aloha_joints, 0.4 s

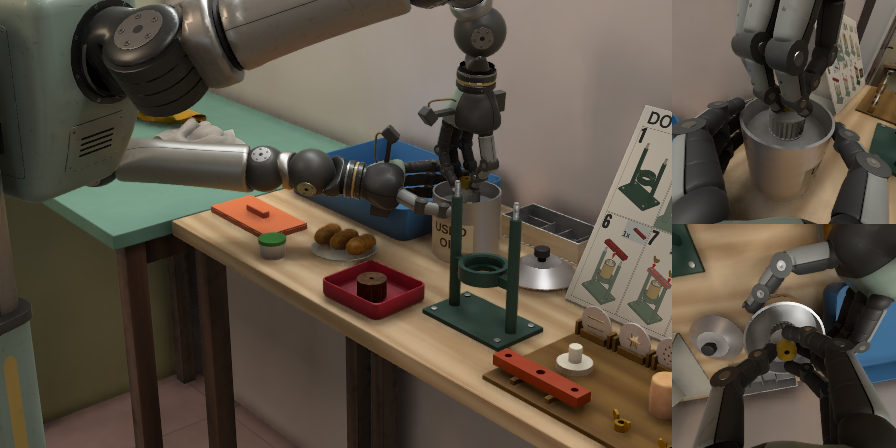R joints -55 126 44 91 -69 22 55, 553 -413 981, 3 7 -100, 36 93 8, 18, tips 0 -16 145, 23 7 144, 0 20 147, -23 6 144. L joints 38 -11 -66 66 -6 -8 119, 551 -392 944, 42 -90 -13, -91 -42 -1, 102, tips 0 63 144, 23 -52 146, 0 -56 147, -23 -55 146. Torso joints 732. Base. Camera -899 -1193 1584, 75 54 -38, 57 -82 -2
[0.661, -0.199, -1.148, 1.150, -0.105, -0.132, 2.085, 0.81, 0.000, 0.063, 0.144, 0.023, -0.052, 0.146, 0.000, -0.056, 0.147, -0.023, -0.055, 0.146, -0.961, 2.203, 0.768, 1.594, -1.199, 0.377, 0.960, 0.15, 0.000, -0.016, 0.145, 0.023, 0.007, 0.144, 0.000, 0.020, 0.147, -0.023, 0.006, 0.144, 0.732, 0.000, 0.000, 0.000]

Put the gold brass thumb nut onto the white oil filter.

[0.660, -0.200, -1.148, 1.148, -0.103, -0.132, 2.085, 0.69, 0.000, 0.060, 0.145, 0.023, -0.052, 0.146, 0.000, -0.055, 0.147, -0.023, -0.053, 0.147, -0.952, 2.186, 0.784, 1.663, -1.198, 0.287, 1.934, 0.03, 0.000, -0.004, 0.140, 0.023, 0.007, 0.143, 0.000, 0.004, 0.142, -0.023, 0.006, 0.144, 0.732, 0.000, 0.000, 0.000]
